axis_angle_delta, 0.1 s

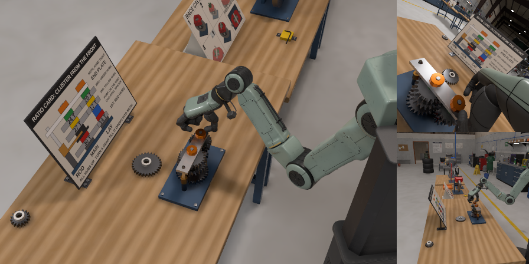R 442 412 133, -1 0 -100, 23 97 0, 21, tips 17 27 129, 23 83 130, 8 52 89, -13 48 80. Base. Camera -743 546 1464, 66 -8 -75, -11 -99 0

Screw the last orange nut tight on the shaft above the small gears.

position: -3.7 0.0 -0.1; rotation: 0.93 -0.08 0.35 0.3; gripper: 2.0; thumb: 0.6 0.1 -0.1; index: 0.0 -0.1 0.0; middle: 0.0 0.0 0.0; ring: 0.0 0.0 0.0
base: 0.0 0.0 0.0
